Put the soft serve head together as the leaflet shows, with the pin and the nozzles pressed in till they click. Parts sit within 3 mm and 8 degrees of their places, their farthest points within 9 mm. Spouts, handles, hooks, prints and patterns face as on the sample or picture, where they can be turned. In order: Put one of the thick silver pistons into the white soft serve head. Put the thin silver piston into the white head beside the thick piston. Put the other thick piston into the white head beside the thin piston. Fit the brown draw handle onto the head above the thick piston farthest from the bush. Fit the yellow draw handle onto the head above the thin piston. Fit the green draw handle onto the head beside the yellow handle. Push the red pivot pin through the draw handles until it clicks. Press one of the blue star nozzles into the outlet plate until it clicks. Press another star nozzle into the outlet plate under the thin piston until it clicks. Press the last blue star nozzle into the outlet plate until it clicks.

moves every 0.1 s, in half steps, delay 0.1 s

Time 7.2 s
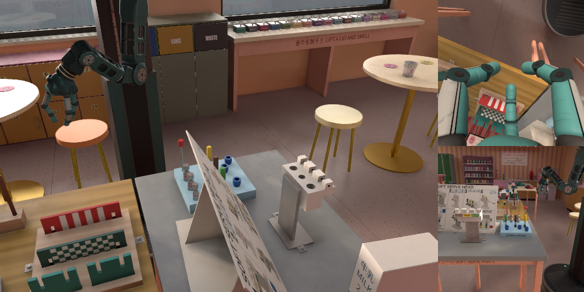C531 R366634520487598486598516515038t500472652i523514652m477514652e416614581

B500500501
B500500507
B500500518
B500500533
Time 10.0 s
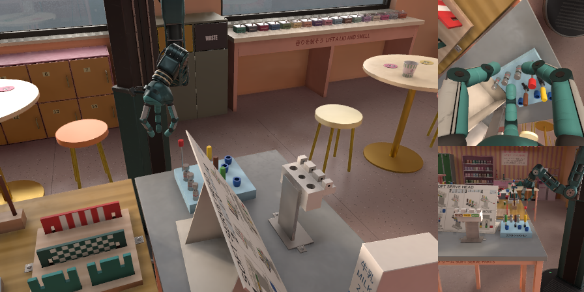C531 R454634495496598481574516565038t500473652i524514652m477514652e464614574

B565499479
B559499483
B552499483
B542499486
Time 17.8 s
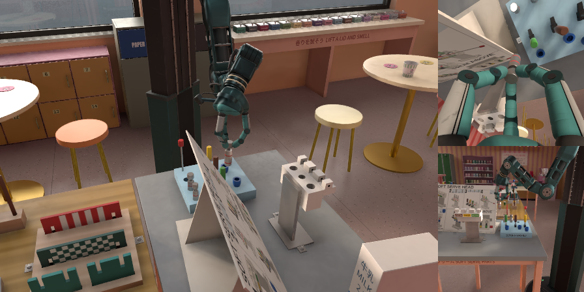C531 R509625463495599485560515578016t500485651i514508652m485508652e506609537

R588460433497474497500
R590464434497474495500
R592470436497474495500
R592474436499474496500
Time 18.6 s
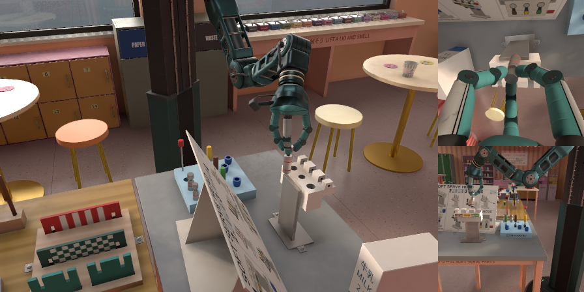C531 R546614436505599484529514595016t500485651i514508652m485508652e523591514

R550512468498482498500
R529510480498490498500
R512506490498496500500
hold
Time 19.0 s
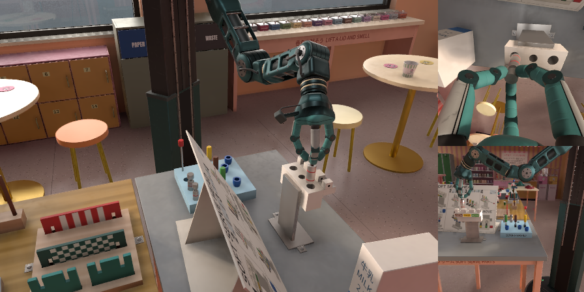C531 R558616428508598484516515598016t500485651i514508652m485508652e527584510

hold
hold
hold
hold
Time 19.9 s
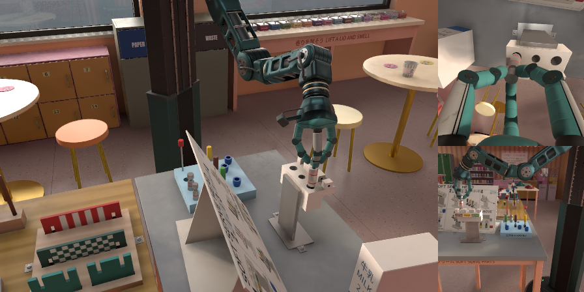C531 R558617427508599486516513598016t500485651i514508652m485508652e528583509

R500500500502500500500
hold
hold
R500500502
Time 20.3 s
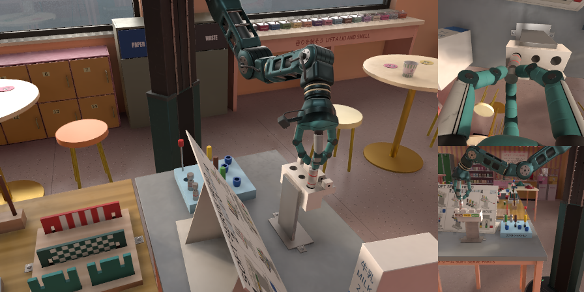C531 R558617427507599488515511598016t500485651i514508652m485508652e528581508

R500504502
R500512502
R500518502
R500520502500500502500
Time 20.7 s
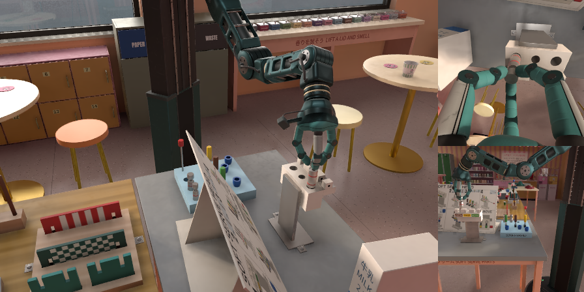C531 R558618427507599488515511598016t500485651i514508652m485508652e528582508

R500522502
hold
hold
hold
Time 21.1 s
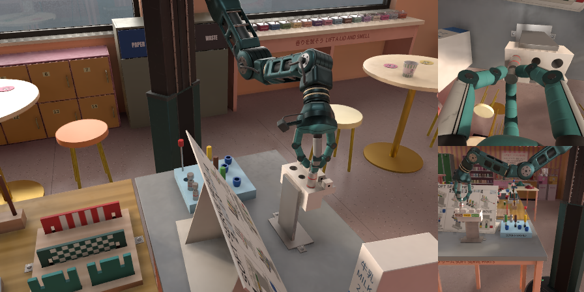C531 R558620427506599487515512598016t500485651i514508651m485508651e528582508

R500524500
R500534502
R500550502
R500560502502500502500
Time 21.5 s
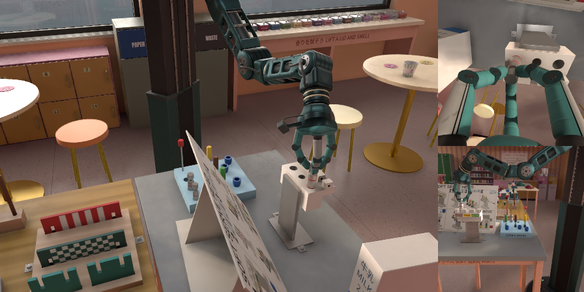C531 R558621427506599486515512598015t500485651i514508651m485508651e528582509

R500562502
R500556502
R500546502
R500536502
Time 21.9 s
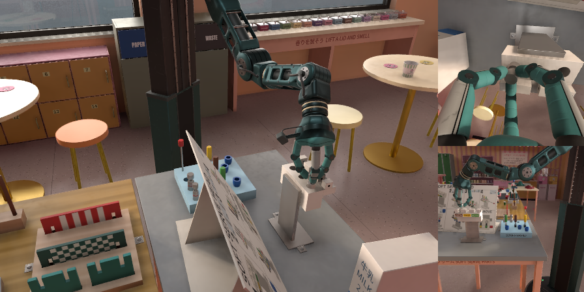C531 R558629427506599486515513598015t500485651i514508651m486508651e528584510

Rt500521488
R500528502
hold
hold
R500520502t500511495i486492492m515492492
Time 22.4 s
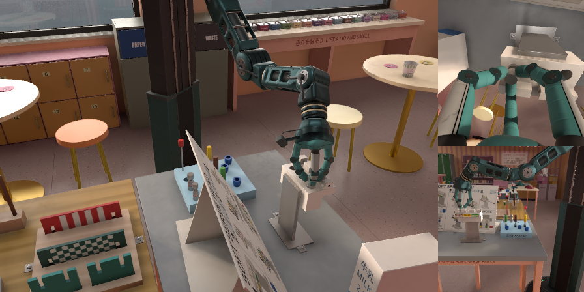C531 R558630427506599486515513598015t500485651i514508651m486508651e528584510

R500512502t500500501i499500500m501500500
R500506502t500499500i501500500m499500500
R500502502t500499499i501500500m499501500
Rt500499499i501501500m499501500
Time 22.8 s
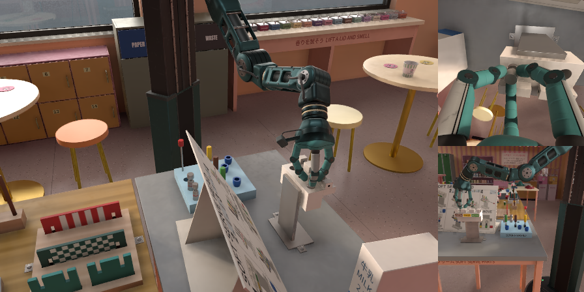C531 R558630427506599487515512598019t500483652i516509652m484509652e527584510

R500498502
Rt500499500
hold
Rt500498500i501501500m499501500
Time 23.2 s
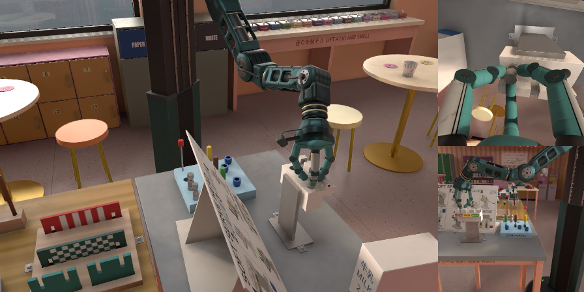C531 R558630427505599487515512598022t500481652i517510652m483510652e527584510

R500494500t500495500i504502500m496502500
R498486502t500495500i504503500
R491476504498504500500t500496501
R483468511498510498500i502501501
R471468522498520498500m499501501
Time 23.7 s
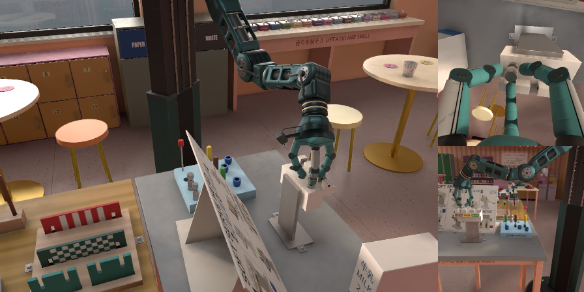C531 R558628427505599487516512598031t500476652i520512652m479512652e527585510

R460470532499528496500t500499500
R449484544499534494500
R444496551502536492500
R439512554504538493500
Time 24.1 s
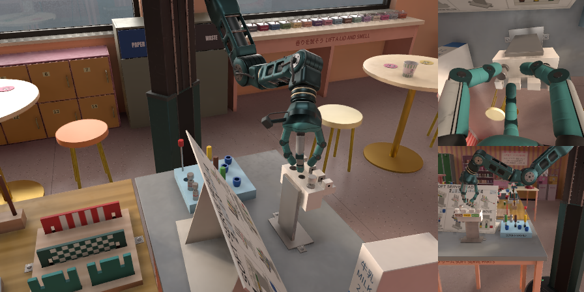C531 R550622433506599484534513593034t500475652i521512653m478513653e524590514

R435520554503538495500
R431528555501538494500
R426532558501540496500
R420534558503540497500
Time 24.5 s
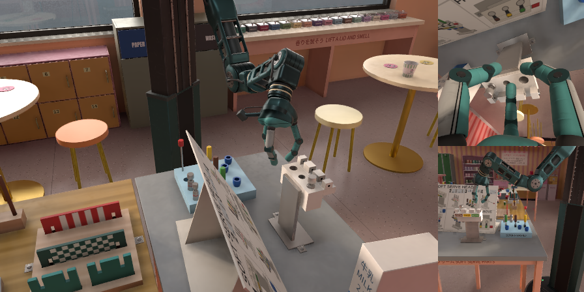C531 R537625445507598483558509581034t500475652i521512653m478513653e518599523

R416534558503538497500
R410534556502538498500
R408534556502538498500
R408532556502538500500
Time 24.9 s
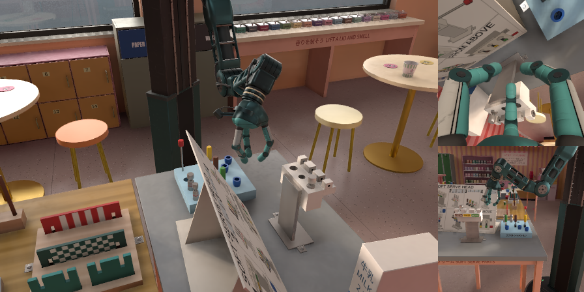C531 R520632456505598482578507562034t500475652i521512653m478513653e510607533

R409532554502538500500
R410532548500540500500
R411534542500540498500
R417538525500538498500
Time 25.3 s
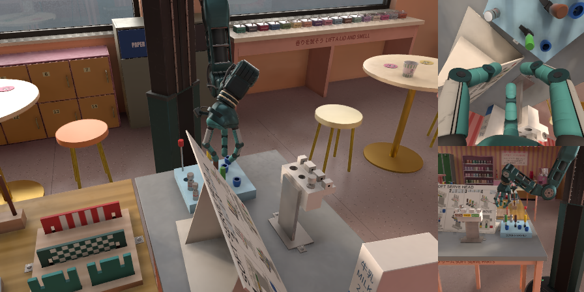C531 R501639467501598482592506538034t500475652i521512653m478513653e503611543

R425544506500538498500
R439546489499534496500
R455542480499528496500
R472534478498520498500
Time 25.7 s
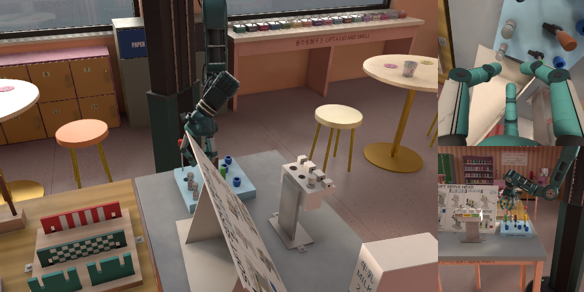C531 R486647470499598482599503513034t500475652i521512653m478513653e499612545

R483524482498512498500
R492510490
R498502498500502500500
hold
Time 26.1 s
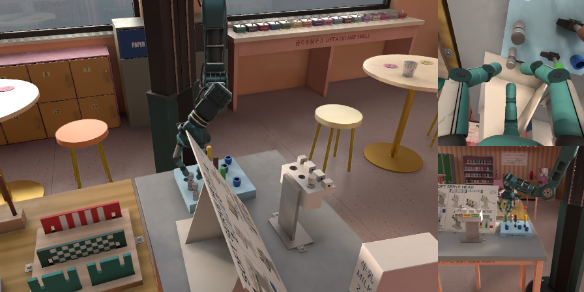C531 R481653466500598481600501503034t500475652i521512653m478513653e497611542

hold
R500500500
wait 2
R500502500
hold
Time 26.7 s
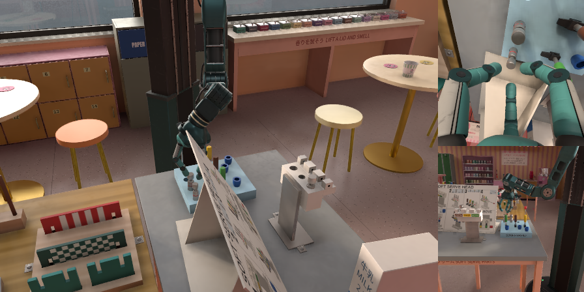C531 R481653466499598481600501503034t500475652i521512653m478513653e497611542

hold
hold
R500508498
R501520496
R502534492
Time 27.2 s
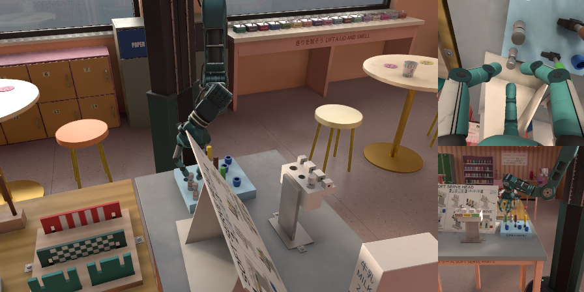C531 R481653466499598481600501503034t500475652i521512653m478513653e497611542

R502540492t500503500i497498500m503498500
R502536492498500500500t500505500i495497500m505497500
R501528494t500505500m505497500
Rt500505500i495497500m505497500
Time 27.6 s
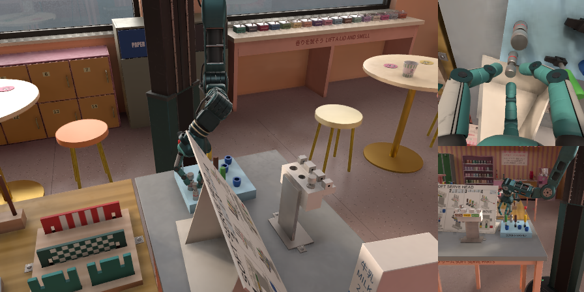C531 R482661464499598481600501503028t500477652i519511653m480511653e497611542

R498504500t500505500i495497500m505497500
R498500500t500505500i495497500m505497500
Rt500505500i495497499m506497499
Rt500501500i498499499m502499499
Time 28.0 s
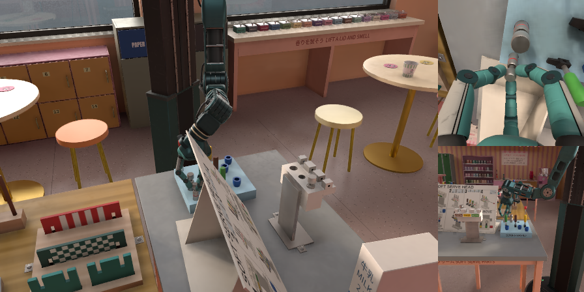C531 R481662464500598480600501503016t500483653i514508653m486508653e497611542

Rt500509495i488493493m512493493
Rt500518490i477487485m522487485
Rt500523486i471483478m529483478
Rt500520488i474485481m525486482
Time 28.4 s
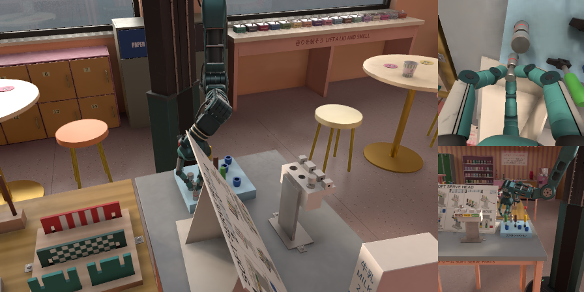C531 R481663464500598481600501503012t500485652i513507652m488507652e497611542

Rt500516491i479488486m520489487
Rt500515492
R500492500
R500482500t500516492
R500468502
R501456506498498500500
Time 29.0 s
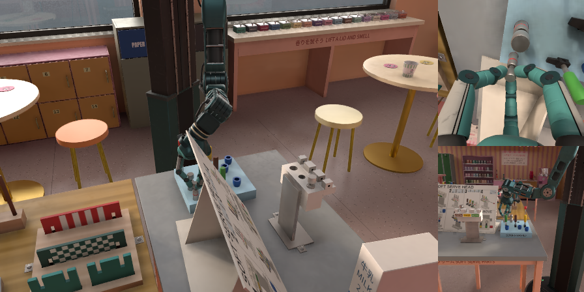C531 R481661464500598481600501503012t500485652i513507652m488507652e497611541

R507442516495492497500t500517491i478487485m521488486
R518432522495486497500t500519489i475485482m523487483
R537426520494482499500t500521488i473484480m526485481
R556428514496478499500t500522487i472483479m527484480
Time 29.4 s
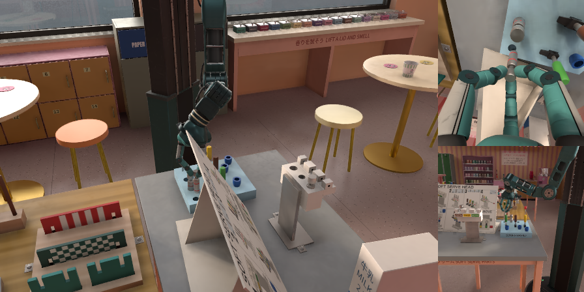C531 R483650467502597478600500507012t500485652i512507652m489507652e497612544

R573434502498478500500i472483479
R585438486502478502500i472483479
R592446473503480503500
R594450465503482503500
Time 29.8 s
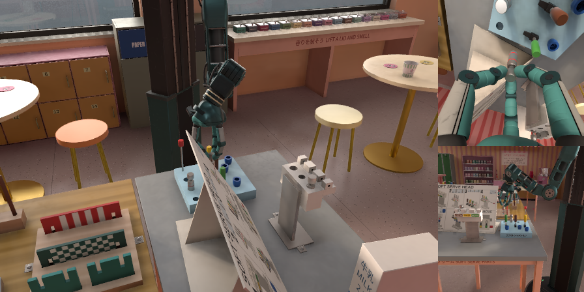C531 R497636467505597477597501522012t500485652i512507652m489507652e501611542

R592452461502484500500
R591450458500484500500
R589452456500486500500
R590454452500486502500
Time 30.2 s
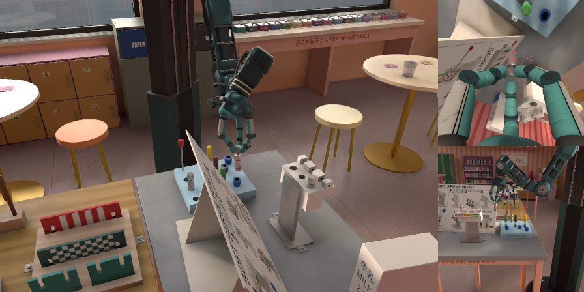C531 R516626460506598479594502534012t500485652i512507652m489507652e510606531

R589456448500486500500
R588458445500488500500
R588466443500488500500
R590476446500486500500
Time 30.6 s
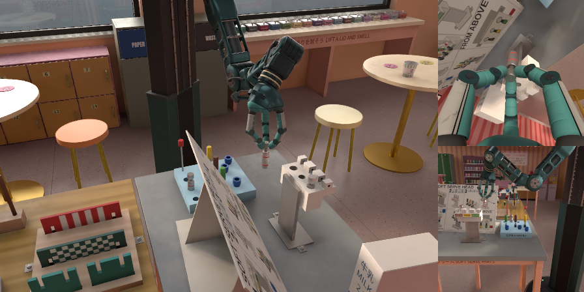C531 R534617449507598480590503543012t500485652i512507652m489507652e521596519

R582488454502488498500
R569498464502490498500i472483479
R550506478502492498500i472482479
R531508488i472482479m526485480
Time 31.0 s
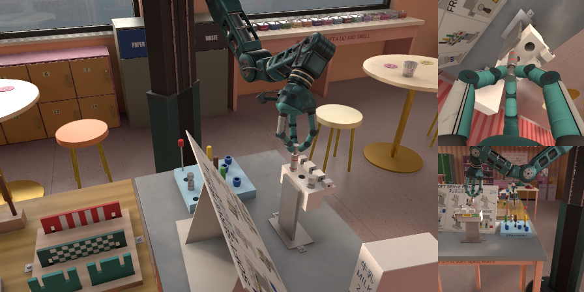C531 R551615439508598482587502550012t500485652i512507652m489507652e530584511

R513504497500498500500i472482479
R504500499i472482479
Ri473482479
Ri473482479
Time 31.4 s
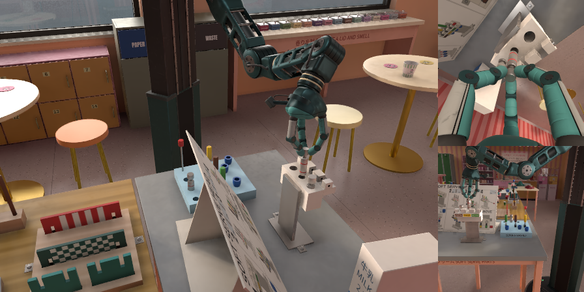C531 R555616438508598483585502552012t500485652i512507652m489507652e533581510

Ri473482479
R500502500502500500500i473482479
R500506500505500503500i473482479
R500506498505500503500i473482479
R500506498505500503500i473482479m526485481
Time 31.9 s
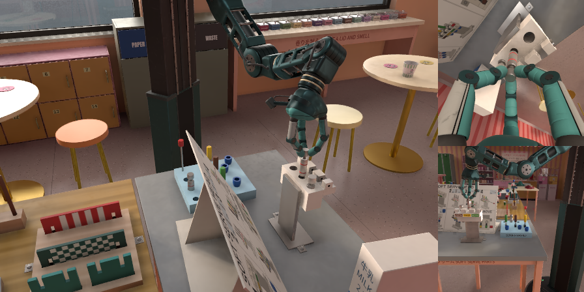C531 R555617438507599485585501552012t500485652i512507652m489507652e533580509

Ri473482479
R500500500502500500500i473482479
Ri473482479
Ri473482479
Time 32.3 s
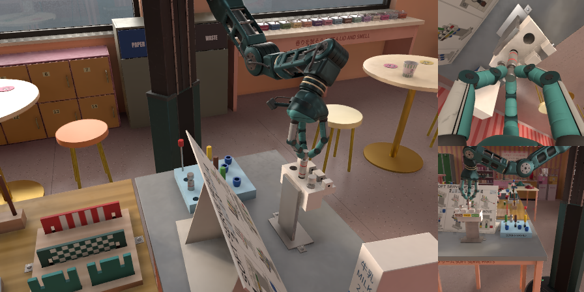C531 R555617438506599487585501552012t500485652i512507652m489507652e533579508

Ri473482479
R500502500i473482479
R502506500i473482479
R502512500i473482479
R500518500i473482479
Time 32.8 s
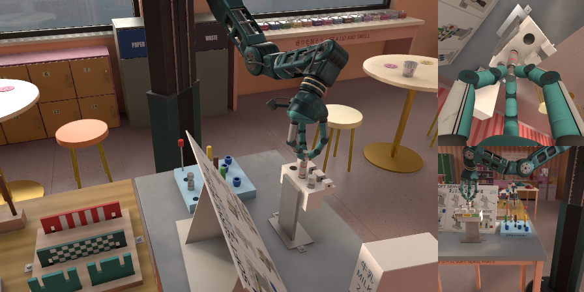C531 R555618438506599488585501552012t500485652i512507652m489507652e533579508

R500520502i473482479
R500520502i473481479
Ri473481479
R500512500i473481479
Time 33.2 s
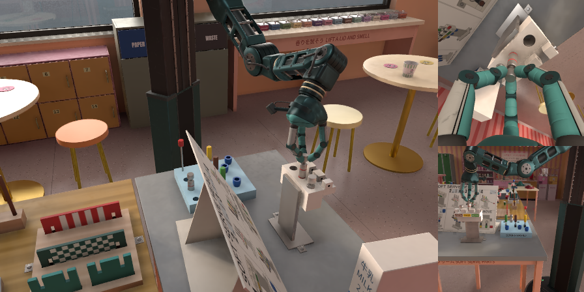C531 R555621438507599487585501552012t500485652i512507652m489507652e533579509

Rt501522487i473481479
Rt501522487i473481479
R500510500t501522487i473481479
R500520502t501522487i473481479
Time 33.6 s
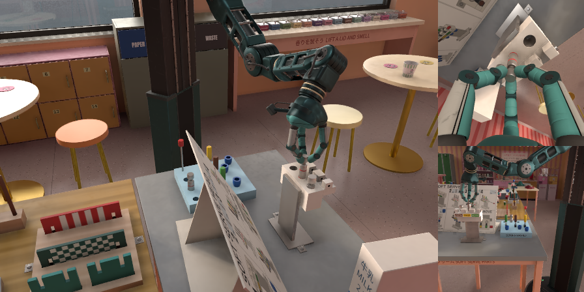C531 R555621438507599487585501552012t500485652i512507652m489507652e533579509

R500534500t501522487i473481479
R500548500t501522487i473481479
R500556500t501522487i473481479
R500550502t501522487i473481479
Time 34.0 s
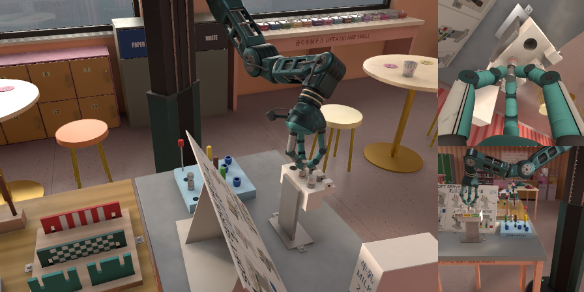C531 R555627438507599487585501552012t500485652i512507652m489507652e533580509

R500536502t501522487i473481479
R500522500t501522487i473481478
Rt501522487i473481479
Rt501522487i473481479
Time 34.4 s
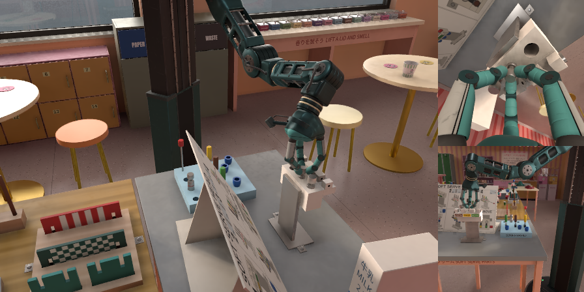C531 R555630438507599486585501552011t500485652i512507652m489507652e533581510

Rt501522487i474481479
Rt501517491i479485486m520488487
R500514500t500506497i492494496m507496496
R500508500t500499500i501500500m499500500
R500504500t500499500
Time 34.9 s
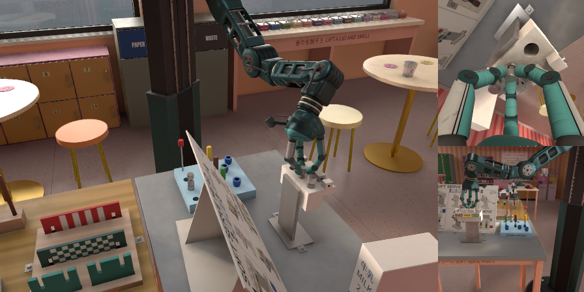C531 R555630438507599487585501552013t500484652i513507652m488507652e533581510

R500502500t500499500i501501500m499501500
R500498500t500498500i501501500m499501500
Rm498501500
hold
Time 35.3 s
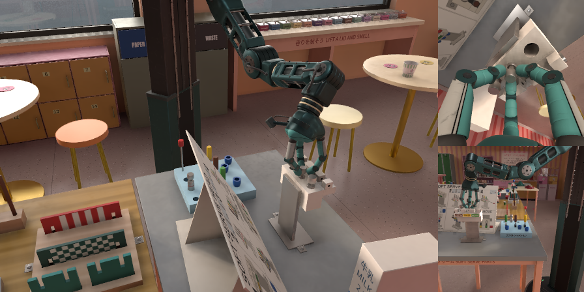C531 R555630438506599488585501552018t500482652i515509653m486508652e532581510

Rt500501500
Rt500501500i502501500m498501500
Rt500499500m498501500
hold
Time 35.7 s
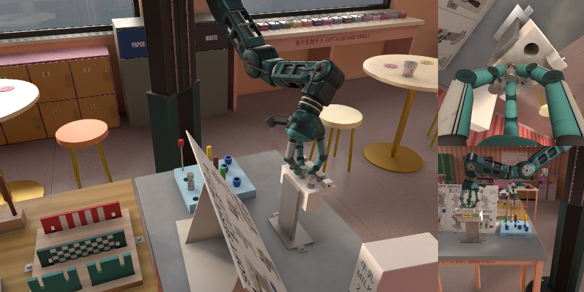C531 R555630438506599487585501552020t500482652i516509652m484509652e532581510

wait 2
R500494502t500497500i502501500m497502500
R498486502t500496500i503502500m496502500
R491472504500498502500
R479464510498496502500t500497500i503502500m497501500
